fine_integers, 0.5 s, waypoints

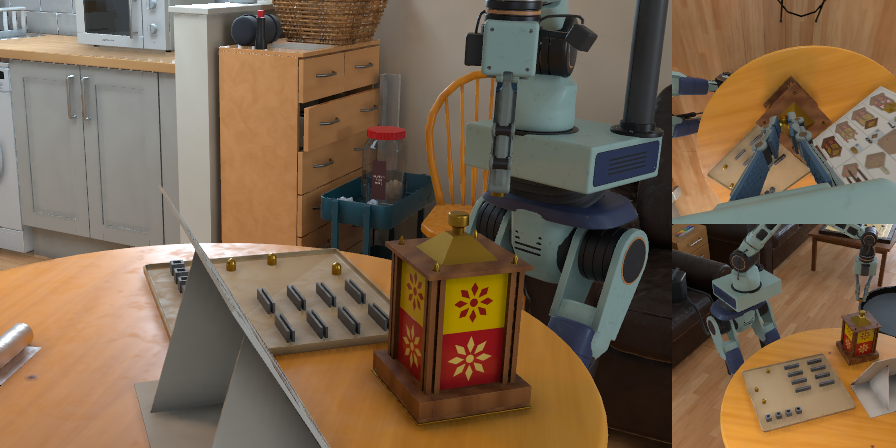R 497 295 290, 0 -1 -100, 79 62 -1, 16. Base. Camera 1332 952 535, -63 -72 -29, -76 65 2
49727,29492,29025,13762,28219,-132,1566,0,0,0

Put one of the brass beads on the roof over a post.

50610,33521,23762,13744,28200,-8,0,-8,-10,0
